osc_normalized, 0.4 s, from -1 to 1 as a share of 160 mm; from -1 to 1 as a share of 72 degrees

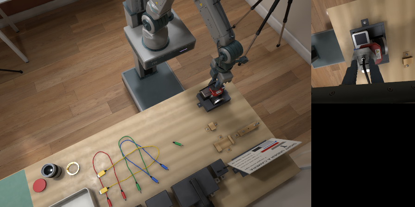R 508 89 987, 0 0 -100, 99 -15 0, 24. Base. Camera 820 -374 1841, -37 17 -91, 46 89 -2

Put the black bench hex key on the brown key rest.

[0.004, -0.003, 0.030, 0.000, 0.000, 0.000, 0.56, 0.000, 0.000, 0.000]
